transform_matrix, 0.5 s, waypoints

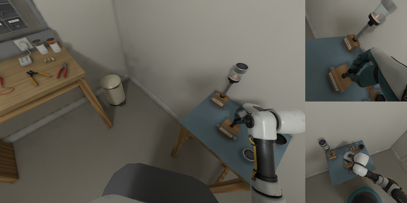R 474 -312 884, 4 -1 -100, 100 0 4, 8, tips 16 36 124, 24 59 125, 6 59 125, -10 43 56, -22 42 51. Base. Camera 94 14 1411, 60 15 -79, 23 -97 -2
matrix: 0.004 0.999 0.041 0.474 1.000 -0.004 -0.007 -0.312 -0.007 0.041 -0.999 0.884; gripper: 0.008; thumb: 0.016 0.036 0.124; index: 0.024 0.059 0.125; middle: 0.006 0.059 0.125; ring: -0.010 0.043 0.056; little: -0.022 0.042 0.051
base: 0.000 0.000 0.000

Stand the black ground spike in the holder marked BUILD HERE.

matrix: 0.005 0.999 0.043 0.474 1.000 -0.004 -0.007 -0.311 -0.007 0.043 -0.999 0.841; gripper: 0.000; thumb: 0.017 0.049 0.120; index: 0.022 0.051 0.122; middle: 0.006 0.052 0.123; ring: -0.011 0.043 0.055
base: 0.000 0.000 0.001
